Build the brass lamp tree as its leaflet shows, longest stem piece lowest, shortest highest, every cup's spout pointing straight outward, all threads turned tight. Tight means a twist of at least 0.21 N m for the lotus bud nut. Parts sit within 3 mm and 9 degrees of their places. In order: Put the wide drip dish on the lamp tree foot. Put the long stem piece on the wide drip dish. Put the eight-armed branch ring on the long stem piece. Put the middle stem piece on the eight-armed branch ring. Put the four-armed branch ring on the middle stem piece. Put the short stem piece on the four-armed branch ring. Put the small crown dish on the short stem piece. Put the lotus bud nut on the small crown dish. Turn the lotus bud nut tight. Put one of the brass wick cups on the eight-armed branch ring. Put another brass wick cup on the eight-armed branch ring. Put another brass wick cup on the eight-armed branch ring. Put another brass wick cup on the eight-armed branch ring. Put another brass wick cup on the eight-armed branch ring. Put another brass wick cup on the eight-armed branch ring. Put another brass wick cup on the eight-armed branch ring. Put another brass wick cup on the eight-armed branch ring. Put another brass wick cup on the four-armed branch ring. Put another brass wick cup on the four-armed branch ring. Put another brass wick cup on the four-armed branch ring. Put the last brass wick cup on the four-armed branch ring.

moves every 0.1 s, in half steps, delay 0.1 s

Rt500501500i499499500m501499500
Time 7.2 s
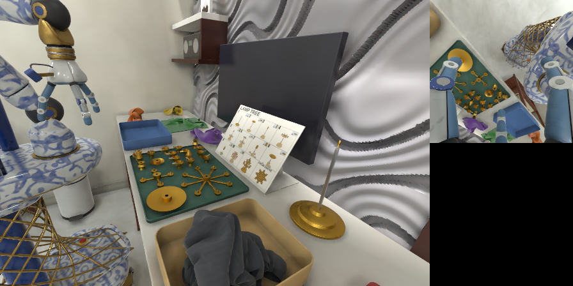C522 R398536388500600500422500563142t500418647i571541647m429541647e317473394

Rt500503500i494497501m506497501
Rt500521506i478488506m522488506
Rt500532507i478488505m522488505
Rt500532505i479487503m521487503
Rt500536499i486491500m514491500
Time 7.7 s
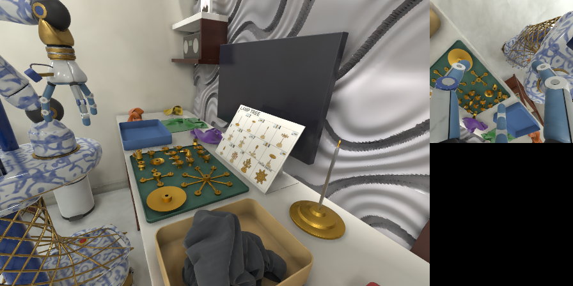C522 R398536388500600500422500563100t500444653i551530652m449530652e317473394

Rt500538492i489493499m511493499
Rt500538486i491495498m509495498
Rt500535481i492496498m508496498
Rt500531476i493496497m507496497
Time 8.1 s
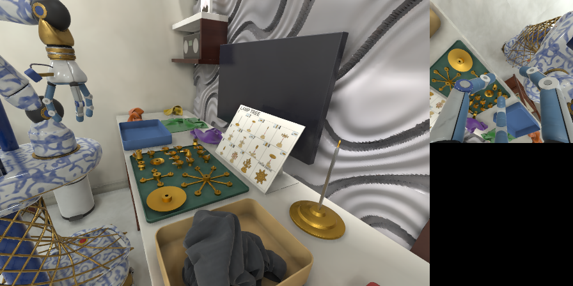C522 R398536388500600500422500563047t500491643i537521650m463521650e317473394

Rt500525476i494497497m506497497
Rt500520478
Rt500514483
Rt500507485
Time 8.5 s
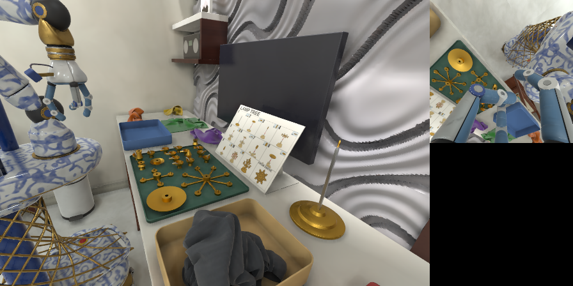C522 R398536388500600500422500563046t500524614i530517647m470517647e317473394

R500494500
R500482500t500500495e500482500
R500466500t500499496e500464500
R500454500e500456500
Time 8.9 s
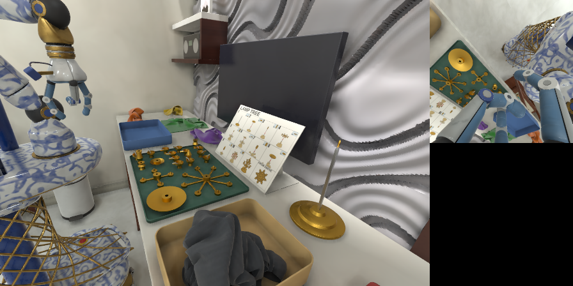C522 R398533388500600500422500563048t500528602i530517647m470517647e317469394

R500448500e500458500
R500454500t500500499e500460500
R500460500e500460500
R500462500e500458500
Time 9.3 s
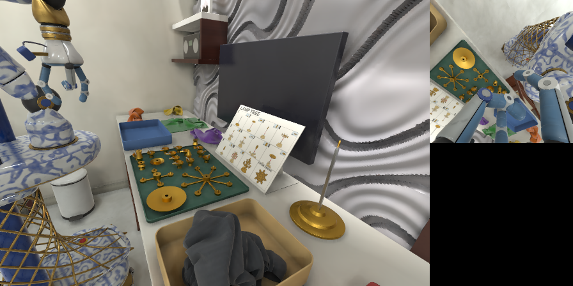C522 R398522388500600500422500563048t500527599i530517647m470517647e317460394

R502468501t500500501e500458500
R502484501e500472500
R500496500t500501502
Rt500501502
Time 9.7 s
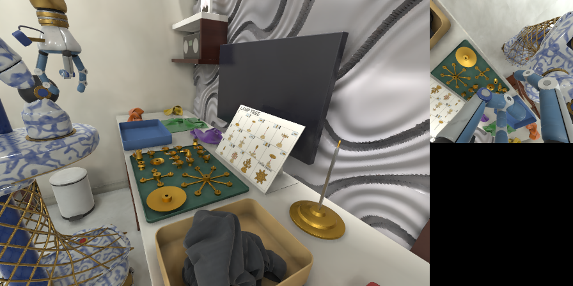C522 R398517388500600500422500563048t500528600i530517647m470517647e317454394

Rt500501502
hold
E501500
E514506
E541518
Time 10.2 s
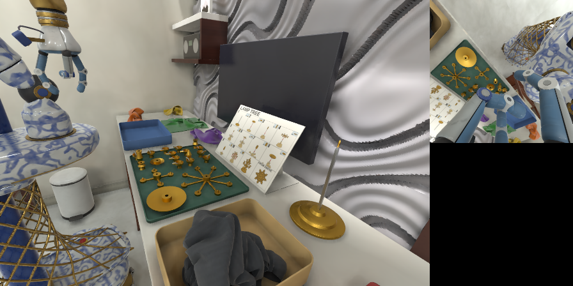C522 R398517388500600500422500563049t500529602i530517647m470517647e317454394

E570532
E588539
E584537
E558526
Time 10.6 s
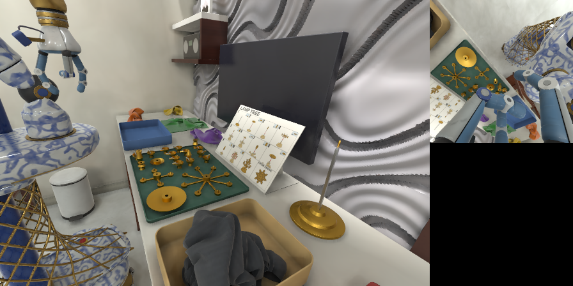C522 R398517388500600500422500563049t500529603i530517647m470517647e317454394

hold
hold
hold
hold
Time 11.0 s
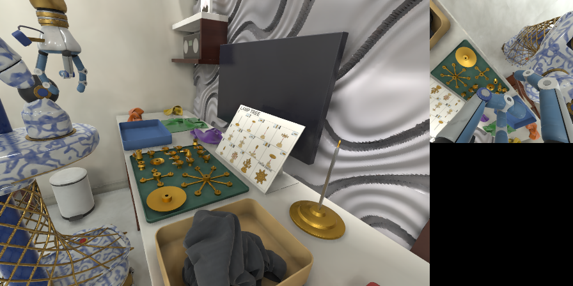C522 R398517388500600500422500563049t500529602i530517647m470517647e317454394

hold
hold
hold
B500498499
B500494497
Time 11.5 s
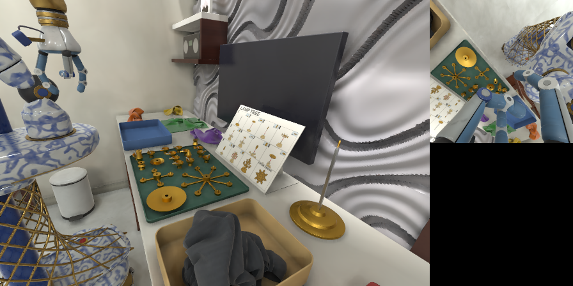C522 R398517388500600500423500563049t500529602i530517647m470517647e317454394

B499490495
B499485493
B499480491
B498476489
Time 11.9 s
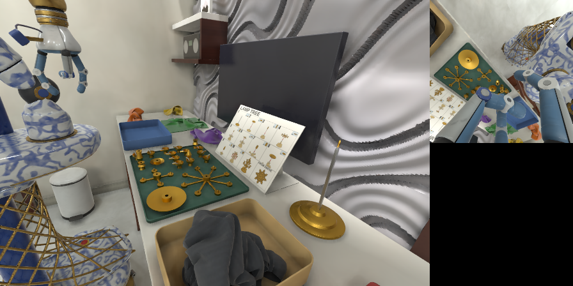C522 R403517381500600500424500565049t500529602i530517647m470517647e322454390

B498472486
B497468484
B497464483
B497461482
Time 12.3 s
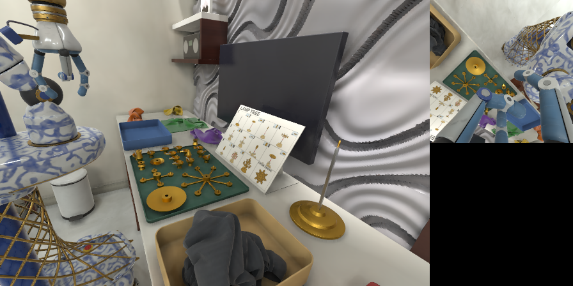C522 R410517369500600500427500568049t500529602i530517647m470517647e330454380

B497458480
B496455478
B496453478
B496452477
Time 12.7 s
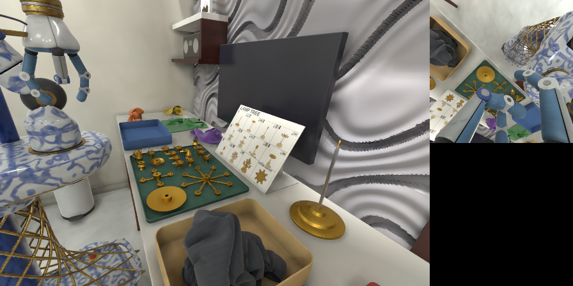C522 R421517349500600500432500573049t500529603i530517647m470517647e342454366

B496451476
B496449476
B496449476
B496450476
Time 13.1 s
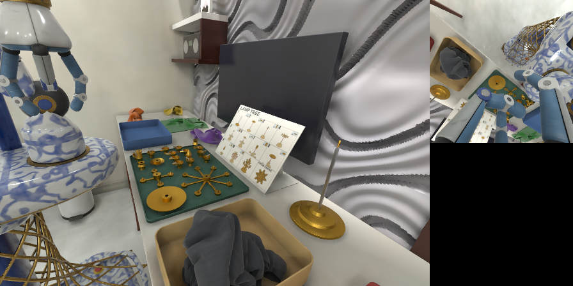C522 R433517324500600500438500578049t500529602i530517647m470517647e353454350

B496450476
B496451477
B496452477
B496455478
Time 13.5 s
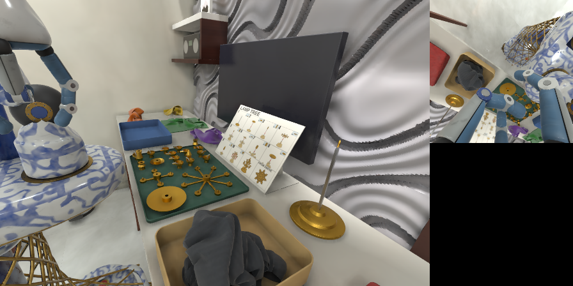C522 R440517305500600500443499582049t500529603i530517647m470517647e364454333

B496457480
B497460481
B497463482
B497466484
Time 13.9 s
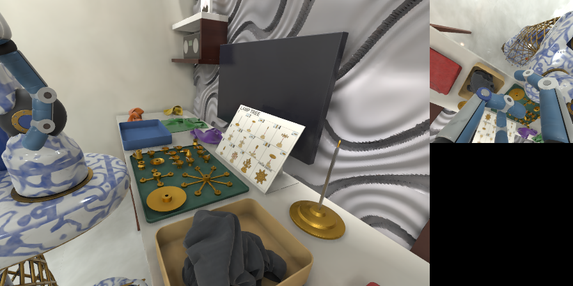C522 R446517286500600500448499585049t500529602i530517647m470517647e371454318

B498470486
B498474488
B498478489
B499483491
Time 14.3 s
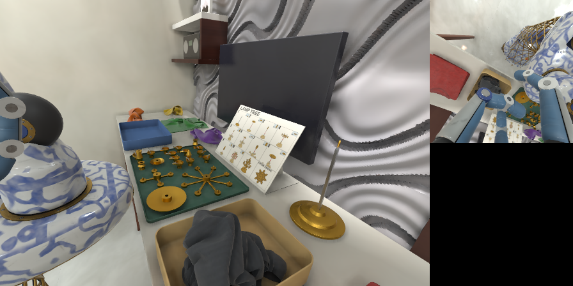C522 R449517272500600501452499588049t500529602i530517647m470517647e376454309

B499488494
B500492497
hold
hold
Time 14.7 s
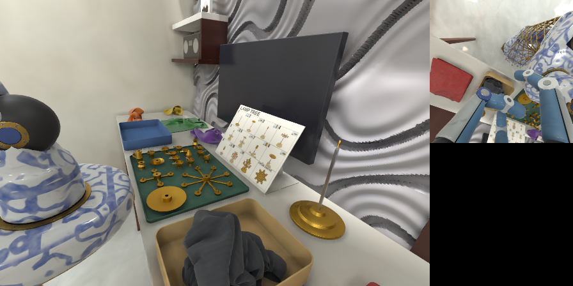C522 R450517269500600501452499588049t500529602i530517647m470517647e377454306

hold
hold
hold
hold
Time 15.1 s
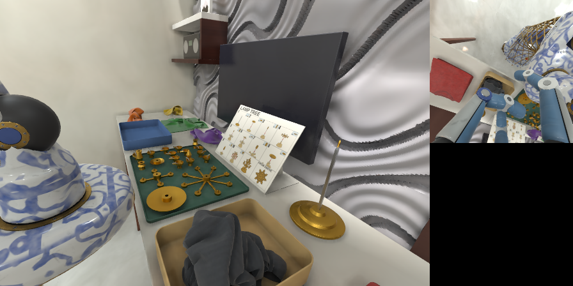C522 R450517269500600500452500588049t500529602i530517647m470517647e377454306

hold
R505510517504496501500
R510524538507492505500
R516540561509488505500
R524552583513484507500
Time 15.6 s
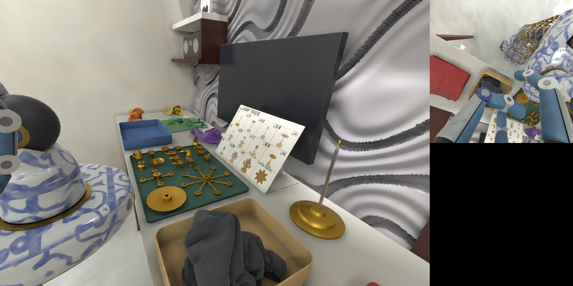C522 R451521275497600504449496586049t500529603i530517647m470517647e379454305

R526560594516482510500
R528566601517480510500
R529568604517478510500
R529568604517478512500
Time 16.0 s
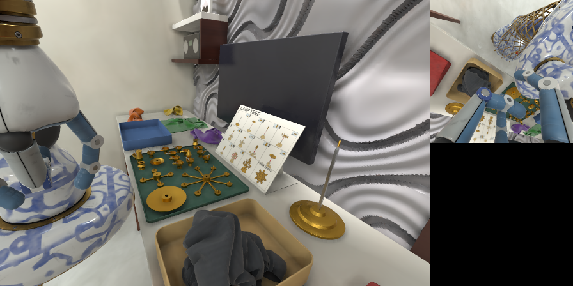C522 R456535296488598513438482576049t500529602i530517647m470517647e389450303

R529566604517480512500
R528564601517482512500e610472543
R522554582513484511500e605476569
R520540562509488505500e576488548
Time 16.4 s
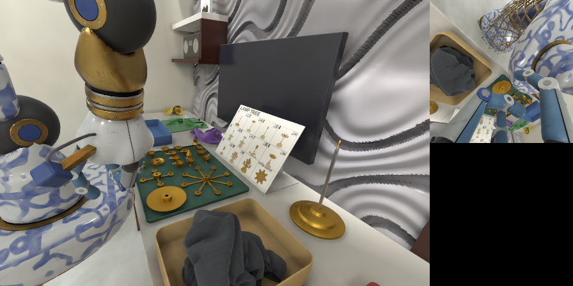C522 R462549319474594521430466563049t500529602i530517647m470517647e413445313

R517532553508490503500e550508480
R516536557509490505500e551528416
R522552576511486510500e586552390
R523568597512482513500
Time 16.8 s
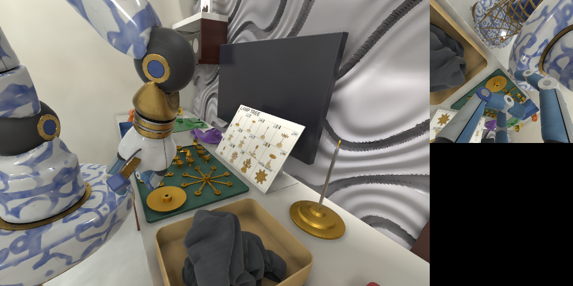C522 R465558332467591524427459555049t500529602i530517647m470517647e428451300

R515576605512482515500
R507576605510484514500
R502576603510486512500e633578515
R500576602510486512500
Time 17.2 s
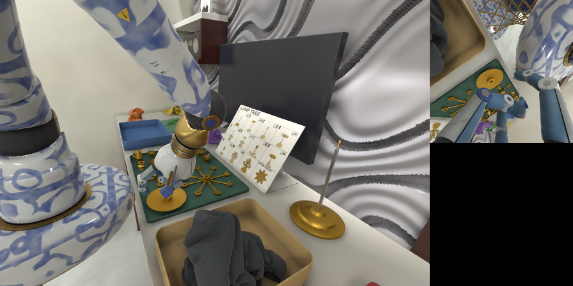C522 R466575355452584526427445541049t500529602i530517647m470517647e460469295

R498576601509486512500
R496576600508486513500
R498572595506488513500e586594569
R498564584507490509500e563580567
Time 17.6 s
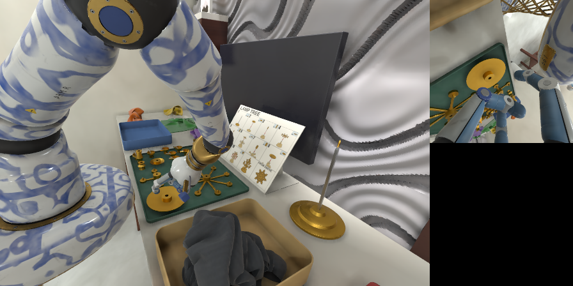C522 R465591377439575524431434529049t500529602i530517647m470517647e484491308

R497546561506492506500
R502528537503496503500
R502512518
hold
